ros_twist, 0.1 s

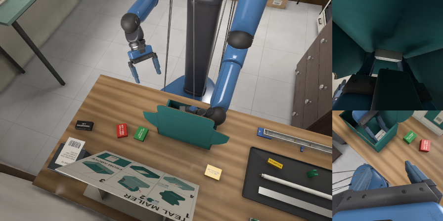R 336 -107 945, 41 42 -81, 80 -60 10, 94. L 446 56 825, 4 -74 -67, 100 5 0, 64. Base. Camera 829 223 1680, -43 -23 -88, -38 92 -5

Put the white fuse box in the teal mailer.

right_twist: {linear: {x: -0.002, y: -0.002, z: -0.004}, angular: {x: 0.00, y: 0.00, z: 0.00}}
right_gripper: {position: 0.073}
left_twist: {linear: {x: 0.000, y: 0.000, z: 0.000}, angular: {x: 0.00, y: 0.00, z: 0.00}}
left_gripper: {position: 0.077}
cmd_vel: {linear: {x: 0.000, y: 0.000}, angular: {z: 0.00}}
